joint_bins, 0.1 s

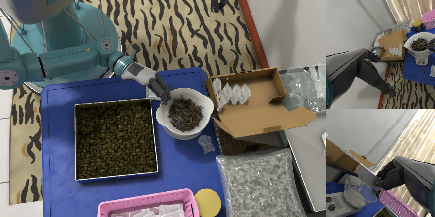R joints 27 18 -59 95 -81 -64 102, 565 -88 569, 80 -4 -60, 59 -10 80, 0, tips 15 38 124, 22 52 126, 4 54 126. L joints 91 40 -69 137 45 -105 82, 510 131 759, 0 0 -100, -100 0 0, 96, tips 15 12 123, 21 -106 124, 4 -106 125. Torso joints 68. Camera 765 -447 1427, -20 35 -92, 81 58 5

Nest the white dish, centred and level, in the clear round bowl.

128 128 128 128 128 128 128 0 128 128 128 128 128 128 128 128 128 128 128 128 128 128 128 128 255 128 128 128 128 128 128 128 128 128 128
